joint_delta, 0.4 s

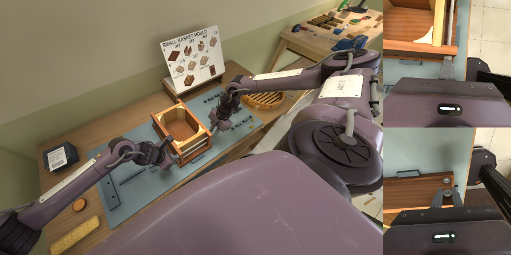R joints 86 79 -119 101 -51 9 20, 377 -362 136, 0 30 -95, -100 0 0, 22. L joints 53 17 -85 92 -53 -22 -124, 377 -125 130, 0 -49 -87, -100 -1 0, 0. Torso joints 879. Base. Head -35 56. Camera 114 -42 778, 46 -32 -83, -57 -82 0

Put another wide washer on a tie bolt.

R499499501502501499502478 L499498500499504502498501 B500500500 E501500
